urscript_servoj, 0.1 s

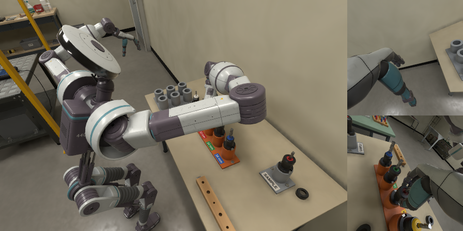R joints 137 43 -113 105 119 -107 -146, 601 -230 164, 0 0 -100, -90 -44 0, 41, tips 21 27 153, 34 88 154, 9 88 154. L joints 97 96 -48 110 89 -70 16, 603 588 329, 0 0 -100, -100 0 0, 119, tips 22 14 152, 30 -130 154, 6 -130 154. Torso joints 386. Camera -47 -740 916, 44 59 -68, 74 -66 -10
servoj([2.3981, 0.7447, -1.9681, 1.8412, 2.0755, -1.8679, -2.5468]) # right
rq_move(168) # right
set_thumb([0.021, 0.027, 0.153]) # right
set_index([0.034, 0.088, 0.154]) # right
set_middle([0.009, 0.088, 0.154]) # right
servoj([1.6845, 1.6760, -0.8384, 1.9166, 1.5447, -1.2239, 0.2844]) # left
rq_move(0) # left
set_thumb([0.022, 0.014, 0.152]) # left
set_index([0.030, -0.130, 0.154]) # left
set_middle([0.006, -0.130, 0.154]) # left
set_torso([0.386])

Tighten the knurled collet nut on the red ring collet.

servoj([2.4038, 0.7984, -1.9858, 1.7870, 2.2376, -1.7404, -2.2489]) # right
rq_move(199) # right
set_thumb([0.025, 0.058, 0.145]) # right
set_index([0.032, 0.071, 0.150]) # right
set_middle([0.008, 0.073, 0.149]) # right
servoj([1.6852, 1.6772, -0.8377, 1.9184, 1.5451, -1.2243, 0.2852]) # left
